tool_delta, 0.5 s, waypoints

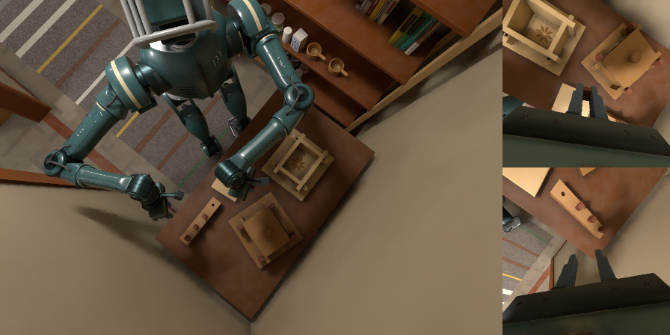R -290 935 -31, 9 94 -33, 27 -34 -90, 34. L 6 922 50, 32 94 -13, -36 -1 -93, 13. Base. Camera 1152, 0 99 13, 100 0 0

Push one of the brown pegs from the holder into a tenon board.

R500500499500500500500 L500500499501499500487 B481510657
